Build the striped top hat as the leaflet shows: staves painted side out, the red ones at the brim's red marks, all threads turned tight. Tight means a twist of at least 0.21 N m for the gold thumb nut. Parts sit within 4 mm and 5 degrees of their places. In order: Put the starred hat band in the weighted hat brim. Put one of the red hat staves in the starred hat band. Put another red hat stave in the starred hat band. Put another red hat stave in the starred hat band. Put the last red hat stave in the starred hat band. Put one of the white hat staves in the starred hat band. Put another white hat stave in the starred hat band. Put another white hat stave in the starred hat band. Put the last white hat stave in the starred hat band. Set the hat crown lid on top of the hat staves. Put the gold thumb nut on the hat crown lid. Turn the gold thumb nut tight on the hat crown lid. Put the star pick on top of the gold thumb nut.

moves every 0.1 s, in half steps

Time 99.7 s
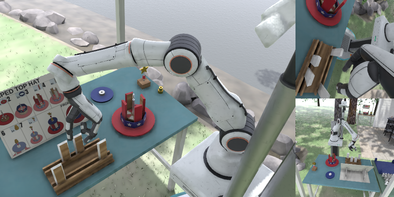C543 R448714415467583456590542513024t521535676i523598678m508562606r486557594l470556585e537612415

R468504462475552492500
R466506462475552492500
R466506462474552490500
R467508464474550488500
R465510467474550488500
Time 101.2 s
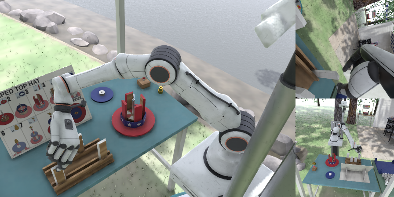C543 R429726396452579461562500422024t521535676i523598678m508562606r486557594l470556585e525626422

hold
hold
R504496501
R506496501
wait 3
R505502495t500504500i500495500
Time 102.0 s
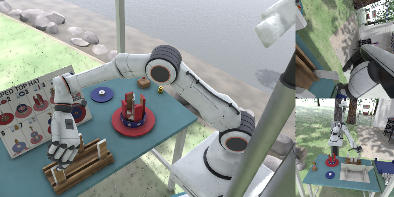C543 R429726397452579462562500422024t521535676i523598678m508562606r486557594l470556585e526625422

R509508493
R507522493t500504500i500495500
R504530497500498502500t500499500i500499499m499500500
R502528500t501504499i501494498m499500499r500500499l501500499
R502514500t500501500i500499500m499500500r499500500l501500500
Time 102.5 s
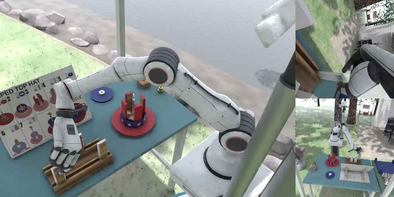C543 R430732396452579461563500422017t521538676i523592677m507562605r486557594l470556585e524627422

R504504499t500502500i500499500r500500499l501500499
Rt501508498i501494498m500500497r500500497l500500497
Rt502516496i503485495m500500495r500500496l501500496
Rt500499501i500502501m499500501r500500501l500500501
Rt499497503i499506503
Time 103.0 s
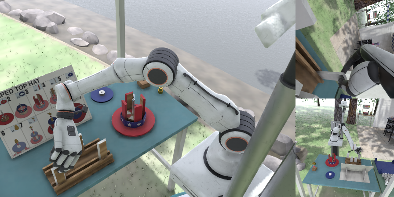C543 R430733395452579461563500422001t523550674i526582675m507561602r486557591l470556582e524628422

Rt499494502i498508502m500501504
Rt501508498i500493498m501501497r500501498l500500498
Rt500503500i498500500m501500500r500500501l501500500
Rt499504501i498500501m501500501r500500501l500500501
Ri498502501
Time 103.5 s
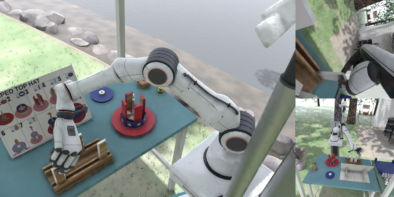C543 R430733395452579461563500422006t522548676i523589678m508561604r486557594l470555584e524628422

Rt499504500i499497500
Rt500505500i500496500
Rt500506500
Ri500496500
Rt500505500i500496500
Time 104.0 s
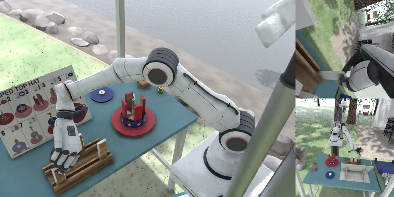C543 R430733395452579461563500422000t521554677i523585678m508562605r486557594l469556585e524628422

Rt500503499i500498499
Rt501510496i501492497m500500497r500500497l501500497
Rt502516493i502485494m501500495r500500496l501501496
Rt502518493i502483494r500500496
Rm500500495r500500496l501501496
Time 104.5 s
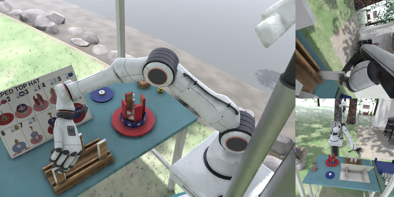C543 R430733395452579461563500422000t521556676i522583677m509562601r486557590l470556581e524628422

Rm500500496r500500496
Rm500500496r500500496l501501497
Rm500500496r500501496l500501497
Rm500500496r500501496l500501497
R502492500m500500496r499501496l500501497
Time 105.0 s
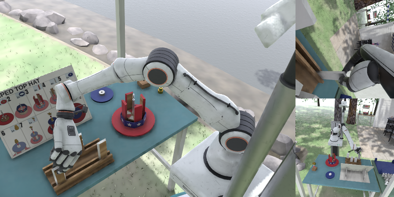C543 R430733395452579461563500422000t521556676i522583677m509563595r486558585l470558576e524628422

R502474500m500500496r499501496l500501497
R502456502m500500496l500501497
R505446503500496500500
R508446511500492500500m500501497r500502498
R519448532500480500500
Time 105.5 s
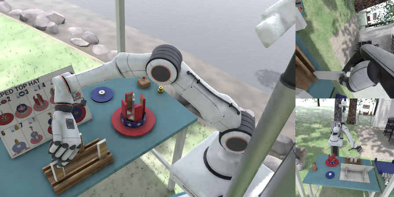C543 R430723396453578460565500424000t521556676i522583677m509563590r486559580l469559573e526624421

R532448556498470500500
R543456575498470500500
R550466582500472498500
R557472587501472496500
R561478588501474496500
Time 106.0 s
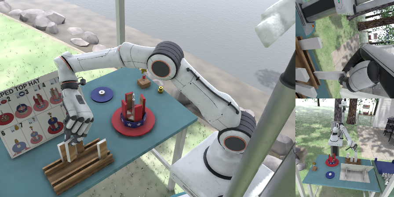C543 R443712416464578448583501444000t521556676i522583677m509564589r486560580l469559572e528626429

R565484588501476496500
R566488581503476495500
R570492577503474495500
R575496574504472497500
R577500570506466501500
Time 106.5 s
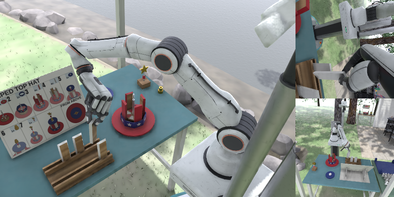C543 R461710438477579443593502464000t521556676i522583677m509564589r486560580l469559572e532625437

R574500564508460503500
R565502555510454503500
R558502552510450503500
R551502545510446503500
R544500540510444501500
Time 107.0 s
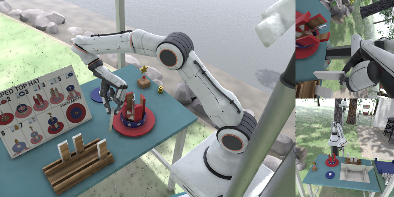C543 R479711454496582443599509506000t521556676i522583677m509564589r486560580l469559572e535621436

R536498537510442499500
R529500534508442497500
R527500533508442497500
R525500533505440495500
R521502531505440491500
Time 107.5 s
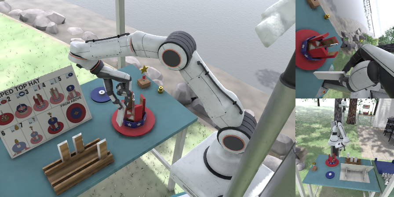C543 R488712464525585454582507557000t521556676i522583677m509564589r486560580l469559572e536618430

R516504530505442489500
R514506528504442487500
R514508528504444487500
R510510525502448488500
R507512521502456488500
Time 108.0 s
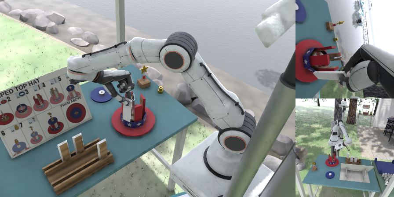C543 R493714473554581476542499591000t521556676i522583677m509564589r486560580l469559572e536615425

R507518521503470492500
R509522519502486498500
R508516511
hold
hold
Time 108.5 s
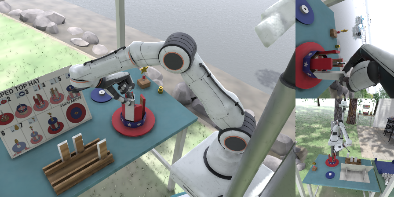C543 R494719477560579484529497596000t521556676i522583677m509564589r486560580l469559572e536616424

hold
R502496500500498500500
R503500504502498500500
R503504506
R505506505502498500500
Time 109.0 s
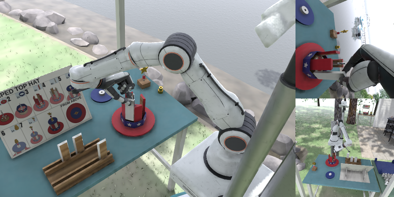C543 R494720478560579486529496596000t521556676i522583677m509564589r486560580l469559572e536616424

R505506505
R503506506502498502500
R503506506502498502500
R503506504
R504506501
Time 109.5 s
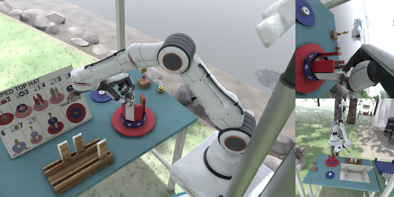C543 R495722480560579488527494596000t521556676i522583677m509564589r486560580l469559572e535616425

R504506499
R502508500t501516494i503483494r499501499
R502510500
R502508500
R504506499
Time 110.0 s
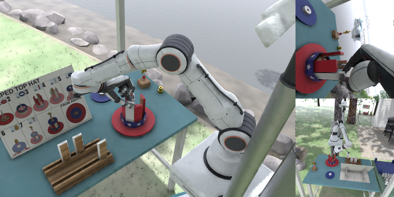C543 R495725480560579488527494596000t521556676i523583677m509564589r485561579l469559572e534618425

R504506499
R502508500
R502508500
R502508500
R504508499
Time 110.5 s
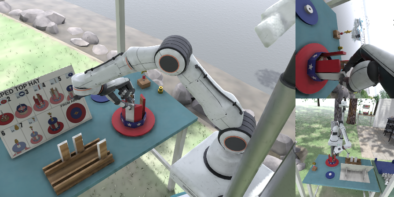C543 R495728480560579488527494596000t521556676i523583677m509564589r485561579l469559572e533619425

R504508499
R502508500
R502506500
R502506500
R504508499
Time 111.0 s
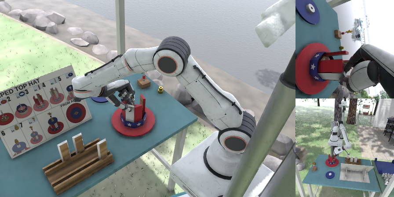C543 R495731480560579488527494596000t521556676i523583677m509564589r485561579l469559572e532620426

R504506499
R504496499
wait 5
Rt502511496i502488496
Rt500503499i500496499
Rt500499500i500501500
Rt500499500i500502500
Rt500499500i500502500
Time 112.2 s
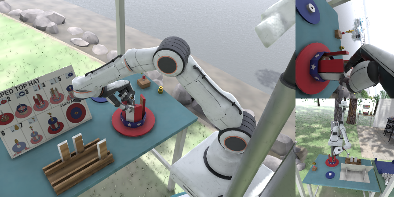C543 R495732480560579488527494596000t520554676i523586678m509564589r485561579l469559572e532620426

Rt500498500i500502500
Rt500493500i499505500m500500503r500499502l500499502
Rt501491500i499505500m500499507r500499505l501497504
Ri499503500m500496508r500498505l501497508
Rt501496501i500499501m499499509r500498509l501499504
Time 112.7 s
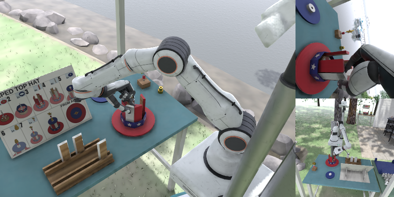C543 R495732480560579488527494596010t521545676i522591678m509561596r486559585l469556578e532620426

R502492500i500498500r500499506l500500502
R502470500i500498500m500501506r500500505l501500502
R499450496500496500500t500496500i499502500m500499505r500500503l500500502
R487440482500486502500t500491500i499508500m500500503r500500503l501500502
R471444466498474502500m500501503r500500503l500500502
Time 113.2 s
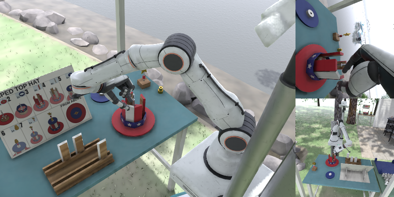C543 R492722477560580492519495598018t521539677i521594678m509561604r486558592l469556581e535616423

R450452449497466505500i500506500r500499502l501500502
R434462437497462507500l500500502
R425472430497460508500l501500502
R423480430497462508500
R423486430497462508500l501499501
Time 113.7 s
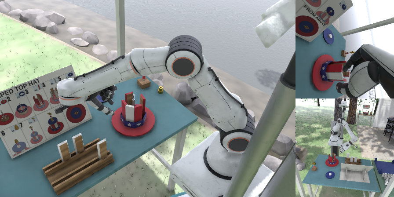C543 R473714460555583512483497599024t521535677i522598678m509562606r486557594l470556584e538610411

R423490430497462508500
R423496428495464509500
R421500430495464509500
R424506434493464511500
R426514434493466511500
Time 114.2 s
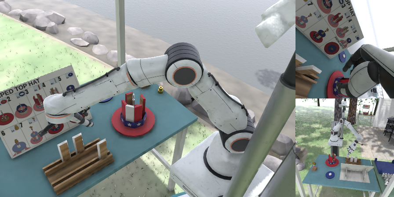C543 R450715442542587526450498587024t521535677i522598678m509562606r486557594l470555584e537611403

R435524443493470507500
R449534457493474505500
R475540477495484505500
R493536493
R500518500
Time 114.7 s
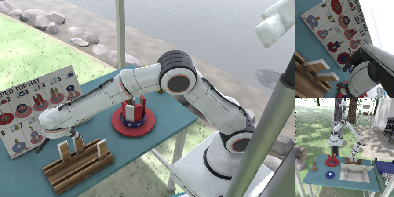C543 R440725434536588529437500578024t521535677i522598678m509562606r486557594l470555584e532615399

R502504502
R502496502498500502500
hold
R504500501t500504500i499496500
R504510501498500500500t500506500i499495500
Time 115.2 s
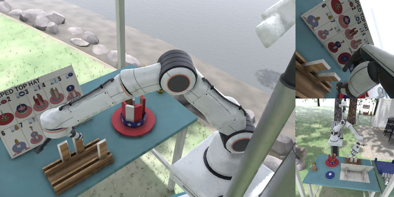C543 R440726434535589528437500578021t521537677i521596678m509562606r486557594l470555584e532615399

R502520502t500501500i500498500
R502526502498498500500t501506499i501494499m500500499r500501499
R502524500t500501500i500498500m499500500r500501500
R504518499t501507499i501493499m500500499r500500499l500500499
R502512500t501510497i501489497m500499495r500500496l501501496
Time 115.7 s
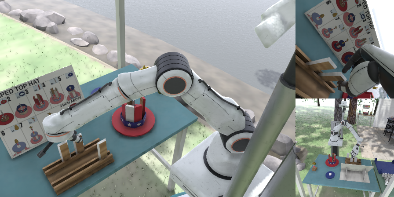C543 R440733434536589528437501577011t522543676i522590678m509562605r486557593l470555584e530617400

R502504500t500499500i500501500m500500501r500500501l500500501
Ri499505501
Rr500500503l500500503
Rt500501501i500499501
Rt500505500i500496500
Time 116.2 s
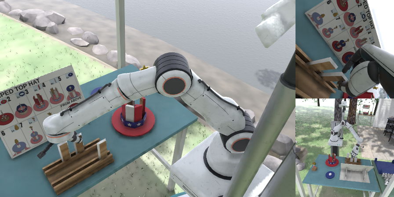C543 R440733434535589528437501577013t522543677i522591678m509562606r486557594l470556585e530618400

Rt500506500i500495500
Rt500505500i500494500
Rt499504500i500495500
Rt500504500i501494500
Rt500504500i501494500
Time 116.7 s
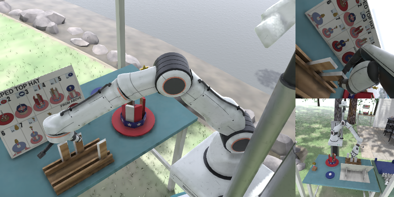C543 R440733434535589528437501577001t521550677i523582678m509562606r486557594l470556585e530618400

Rt500504500i501494500
Rt500501499i500498499
Rt501508497i501492497m500500497r500500497l501500498
Rt501515495i502486494m500499495r500500496l501500496
Rt502519494i503482493r500500496
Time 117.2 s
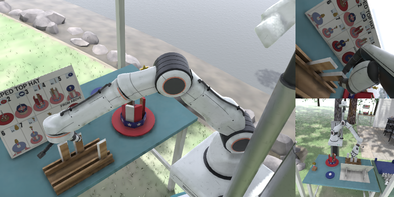C543 R440733434535589528437501577000t521551676i523579678m509562602r486557591l470556582e530618400

Rm500500495r500500496l501501496
Rm500500495r500500496l501501496
Rr500500496
Rm500500496r500501496l500501497
Rm500500496r500501496l500501497
